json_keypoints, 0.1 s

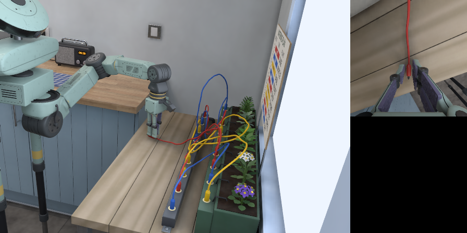R 635 132 35, 0 0 -100, -46 -89 0, 18. Base. Camera 849 -1045 628, -11 91 -40, 98 16 10
{"arm": {"points": [634.4, 132.0, 154.9, 643.6, 149.0, 34.9, 625.8, 115.1, 34.8]}, "base": [0.0, 0.0, 0.000]}

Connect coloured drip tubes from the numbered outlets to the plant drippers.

{"arm": {"points": [633.4, 132.6, 141.9, 642.7, 149.1, 21.8, 624.7, 115.3, 21.9]}}
